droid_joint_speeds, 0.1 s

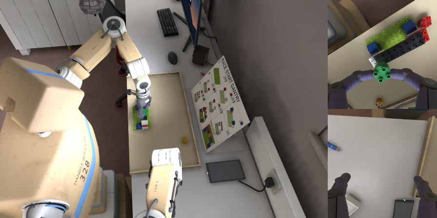R joints 105 12 -99 94 -83 12 82, 389 -123 153, 0 0 -100, 0 100 0, 126, tips 0 -74 146, 0 74 147. L joints 116 47 -120 126 -71 6 48, 324 305 121, 0 0 -100, 47 88 0, 26, tips 0 21 129, 0 -21 130. Torso joints 442. Base. Camera 333 -419 1110, 7 59 -80, 99 -12 -1

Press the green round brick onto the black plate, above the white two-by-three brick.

[0.00, 0.00, 0.00, 0.00, 0.00, 0.00, 0.00, 0.00, 0.000, 0.000, 0.000, 0.000, 0.000, 0.000, -0.18, -0.01, -0.06, 0.01, 0.08, -0.24, -0.11, 0.92, 0.000, 0.000, 0.000, 0.000, 0.000, 0.000, 0.000, 0.000, 0.000, 0.00]
